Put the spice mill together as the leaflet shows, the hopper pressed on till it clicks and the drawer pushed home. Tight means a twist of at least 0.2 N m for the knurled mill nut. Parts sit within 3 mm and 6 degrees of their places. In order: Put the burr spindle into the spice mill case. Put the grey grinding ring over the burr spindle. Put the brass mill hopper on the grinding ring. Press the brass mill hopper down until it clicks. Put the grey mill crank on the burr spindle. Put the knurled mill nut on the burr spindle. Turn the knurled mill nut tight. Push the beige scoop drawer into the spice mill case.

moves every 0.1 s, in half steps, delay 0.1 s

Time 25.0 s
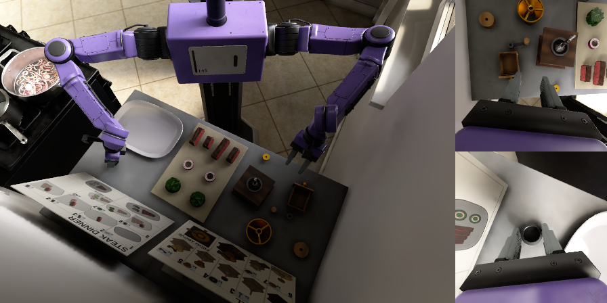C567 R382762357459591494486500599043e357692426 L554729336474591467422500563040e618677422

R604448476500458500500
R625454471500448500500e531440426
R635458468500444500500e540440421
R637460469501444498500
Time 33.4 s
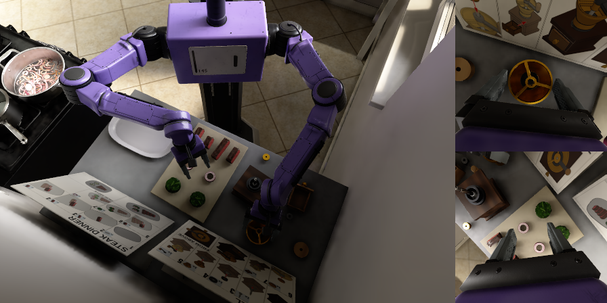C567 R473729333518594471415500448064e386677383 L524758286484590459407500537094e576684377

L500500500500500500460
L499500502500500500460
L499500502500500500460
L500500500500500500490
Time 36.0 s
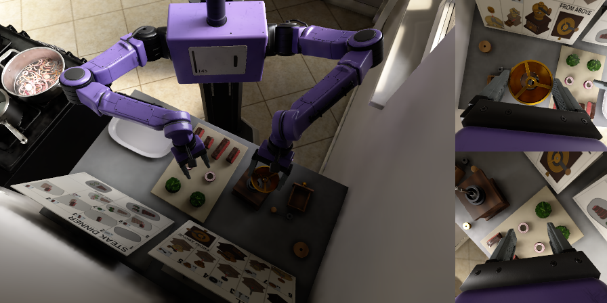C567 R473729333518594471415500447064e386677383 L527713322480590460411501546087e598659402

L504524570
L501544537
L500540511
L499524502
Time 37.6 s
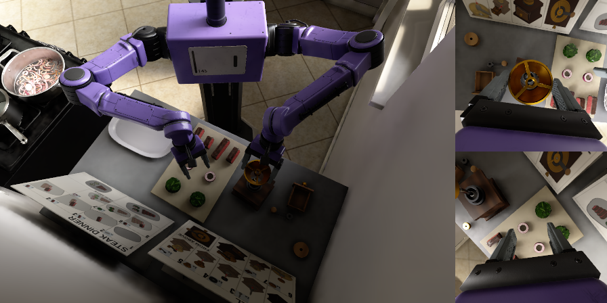C567 R472729333518594471415500448064e386677383 L521722327479590462413501550087e598661400

L502568501500500500500
L499554502
L499540502
L497528501
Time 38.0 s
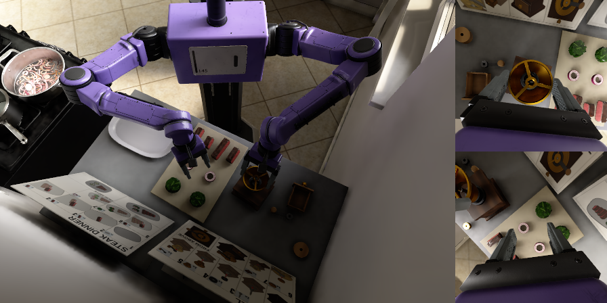C567 R473729333518594471415500448064e386677383 L521734326479590462413501550087e598665397

L499522502
L499514502
hold
hold
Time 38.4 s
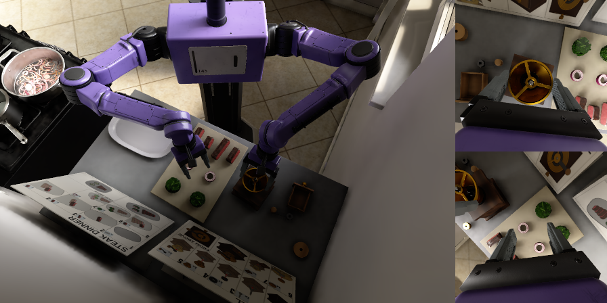C567 R473729333518594471415500448064e386677383 L521738326479590461413501549087e597666396

hold
L500500500500500500510
hold
hold
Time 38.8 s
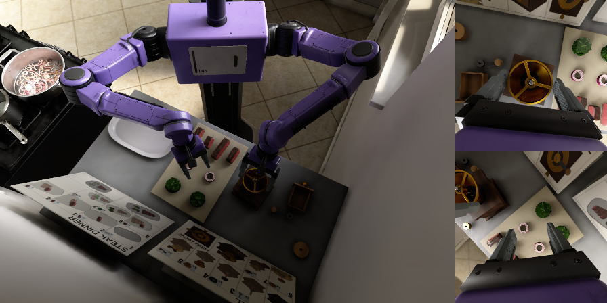C567 R473729333518594471415500448064e386677383 L521738326479590461413501550094e597666396

hold
L500498500
L499490497
L495480496
L494474493
L494472493
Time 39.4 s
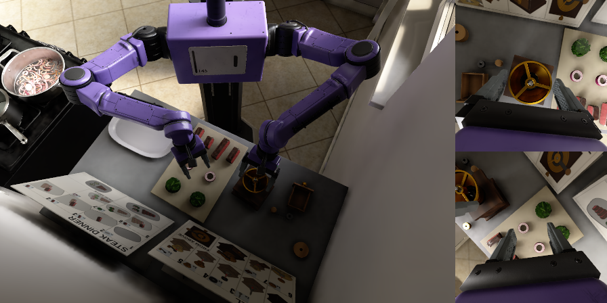C567 R473729333518594471415500448064e386677383 L521737326479590462413501550094e597666396

L496480494
L499490497500500500480
L500506500
L500516500
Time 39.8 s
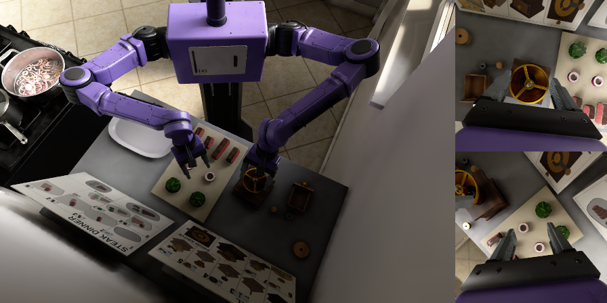C567 R473729333518594471415500448064e386677383 L520734325479590461413501550074e596665396

L500524500
L500524500
L502524501
L502530501
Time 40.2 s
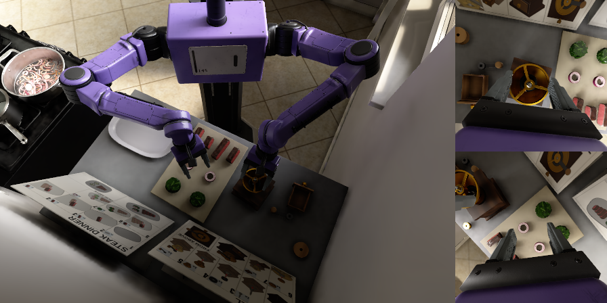C567 R473729333518594471415500448064e386677383 L520735325478589461413501550074e596666395

L503532499
L501530498
L500522500
L500512500
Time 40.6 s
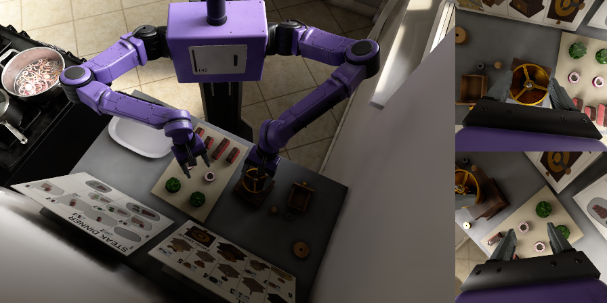C567 R473729334518594471415500448064e386677383 L520736325477589460413499549073e597666396

L500502500
L500492500
hold
L500492500
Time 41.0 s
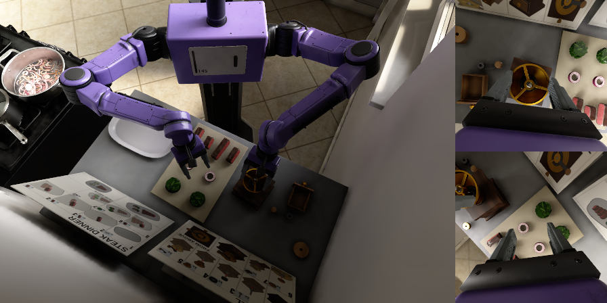C567 R473729333518594471415500448064e386677383 L520735325478590462413500549074e597666396

hold
hold
hold
hold
L511468504
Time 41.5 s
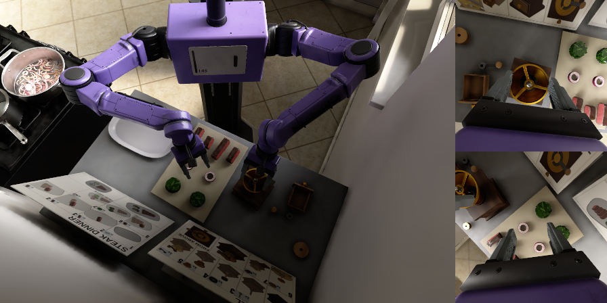C567 R473729333518594471415500448064e386677383 L520735325479590462413501550074e596665396

L521444506500492500500
L533446497502468501500
L540472485503440499460
L545504470504420499460
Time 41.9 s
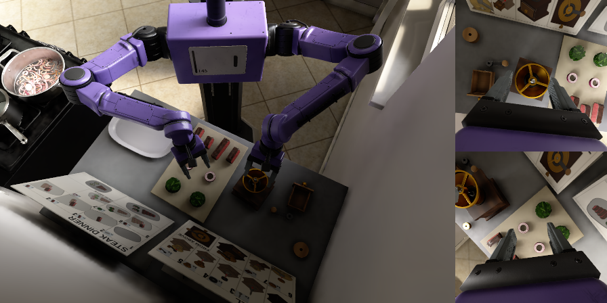C567 R473729333518594471415500447064e386677383 L524728325482590460409500541074e598663398

L547522460504412499467
L549532454503410499500
L551534455503408499500
L552534457503408499500
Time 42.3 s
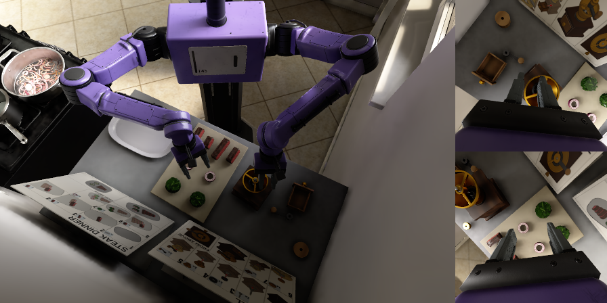C567 R473729333518594471415500448064e386677383 L531731318503591459400500493029e592660395

L551534459502410501500
L549534458502410501500
L549534458502410501500
L549534460502410501500
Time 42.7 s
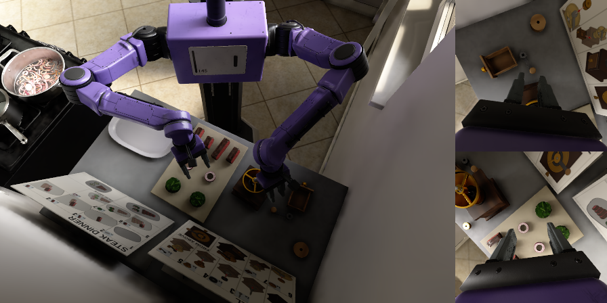C567 R473729333518594471415500448064e386677383 L540736311522592467417500444029e584661389

L546534461501412503500
L545538465501416503500
L539544469501424503500
L532554478500448500500
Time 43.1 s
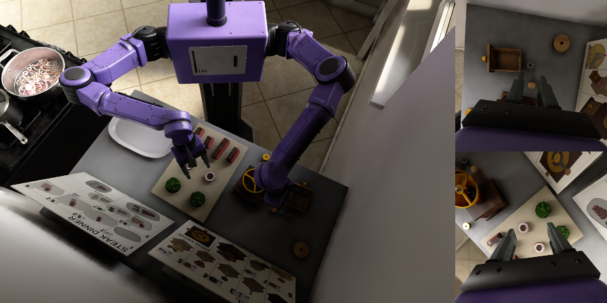C567 R473729333518594471415500448064e386677383 L548742305534593483454500411029e575666382

L520560486500472500500
L511546493
hold
L502508501
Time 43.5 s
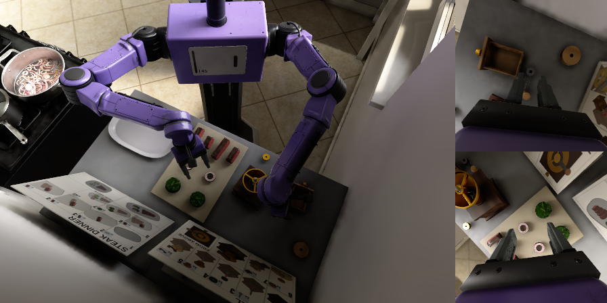C567 R473729333518594471415500448064e386677383 L551751302536593490471501404029e570673377

hold
hold
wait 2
L510522497
L517544495
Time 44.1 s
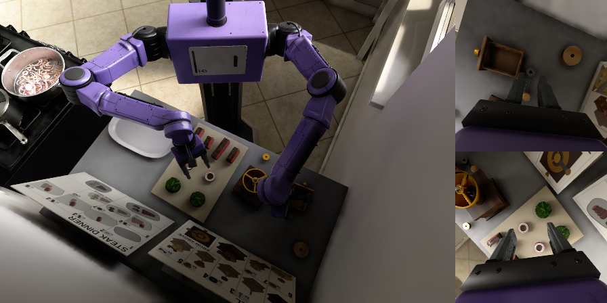C567 R473729333518594471415500448064e386677383 L551752302536593489470500404029e571674377

L524564494
L524566492
L522556493
L517540495
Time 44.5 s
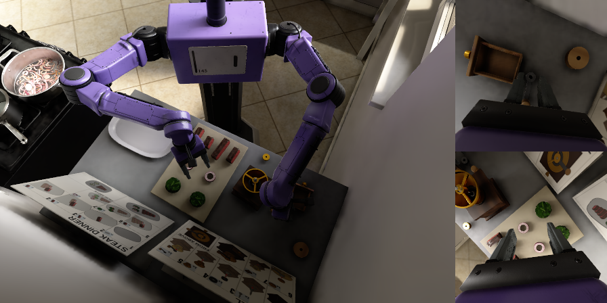C567 R473729333518594471415500448064e386677383 L554760301536593489470501404029e571679376

L510522497
L504510499
hold
hold
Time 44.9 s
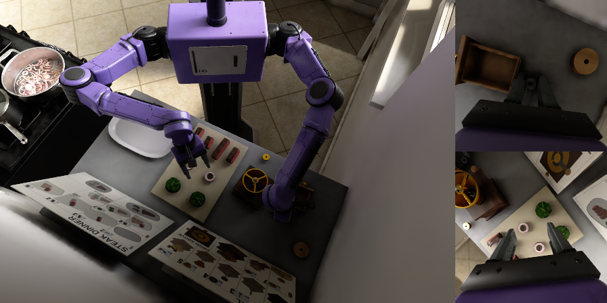C567 R473729333518594471415500448064e386677383 L556765301536593489470500404029e571682376

L500500500499502502470
hold
hold
L499498502500500500500
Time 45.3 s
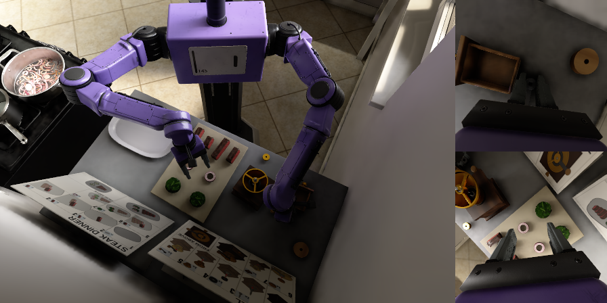C567 R473729333518594471415500448064e386677383 L556765301535593489470500405022e572682376

hold
hold
L500500500
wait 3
L500472500
L500442500
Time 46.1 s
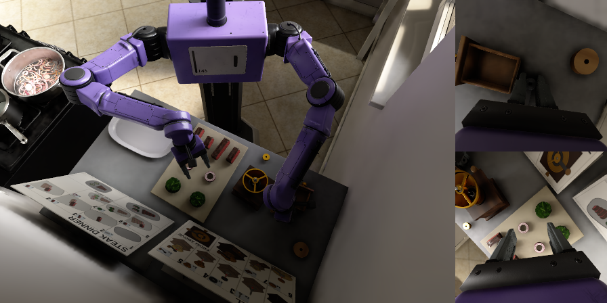C567 R473729333518594471415500448064e386677383 L556765301535593489470500405022e572682376

L500406500
L499386504
L491374507
L484376513500504500500
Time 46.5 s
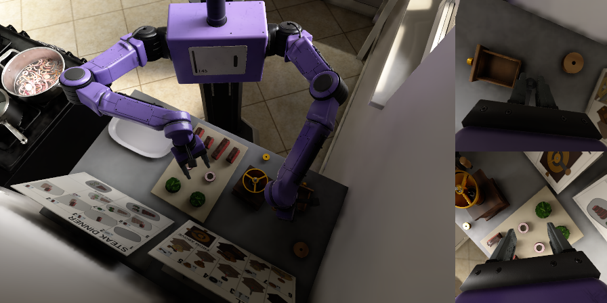C567 R473729333518594471415500448064e386677383 L556753301535593488470500405022e573675378

L474400518500526500500
L466428522501554498500
L456454527501574498500
L450466533500582500500
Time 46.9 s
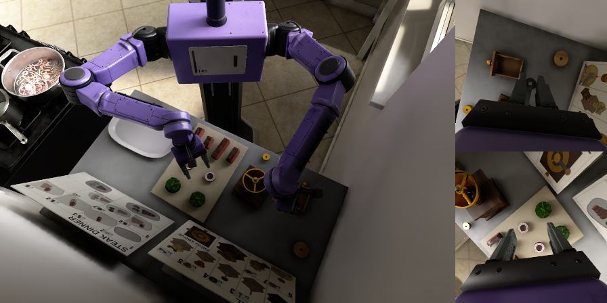C567 R473729333518594471415500448064e386677383 L553736303534593484458499409022e575665382

L444472537502584501500
L439472539502584501500
L438472541502584501500
L436472541500582500500
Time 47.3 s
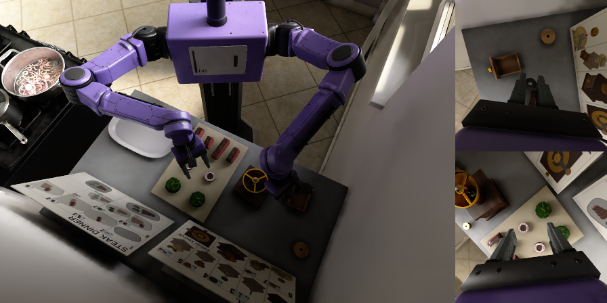C567 R473729333518594471415500447064e386677383 L544730309523593470421500438022e583660388

L438472541500582500500
L437474543500582500500
L437474543502584501500
L437474545502584501500
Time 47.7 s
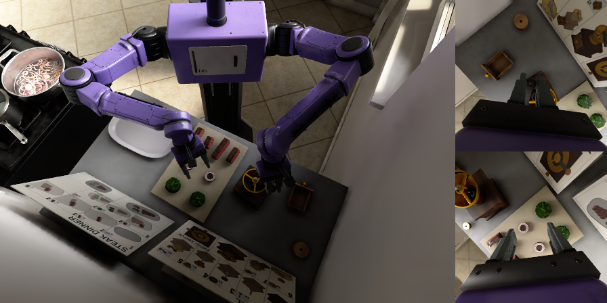C567 R473729333518594471415500448064e386677383 L534726316508593463402501481022e589659393

L439476544502582501500
L445482540502576501500
L459502530499554502500
L476524519499532502500
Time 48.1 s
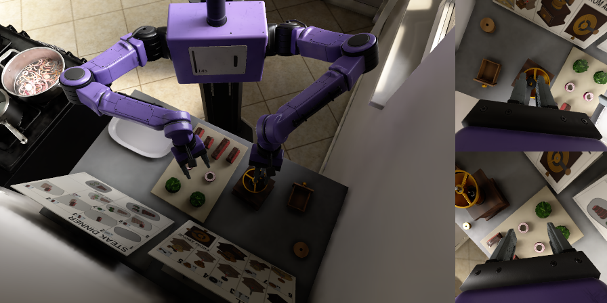C567 R473729333518594471415500448064e386677383 L524722323490593464404501528022e593660396

L490528509
L497520503
hold
hold
